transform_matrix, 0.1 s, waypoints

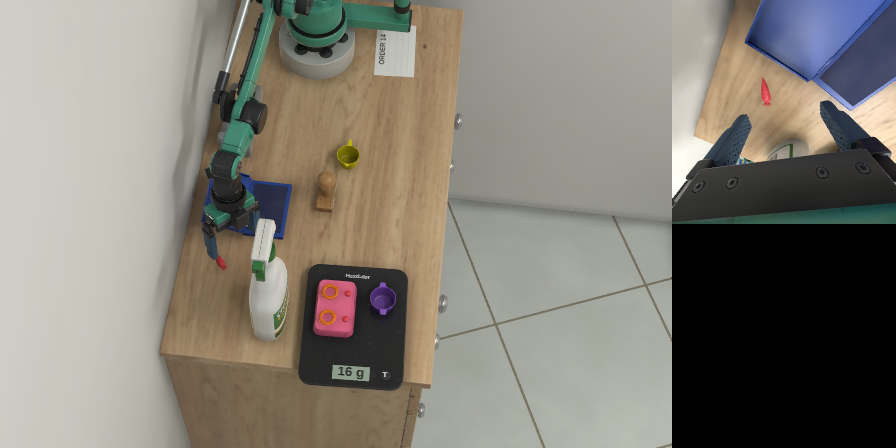R 462 -81 53, 18 3 -98, -72 68 -11, 76. Camera 1365 193 1698, -50 -6 -86, -12 99 1
matrix: -0.669 -0.721 0.182 0.462 -0.729 0.684 0.028 -0.081 -0.144 -0.114 -0.983 0.053; gripper: 0.076

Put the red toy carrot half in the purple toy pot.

matrix: -0.802 -0.585 0.117 0.486 -0.580 0.811 0.078 -0.099 -0.140 -0.005 -0.990 0.047
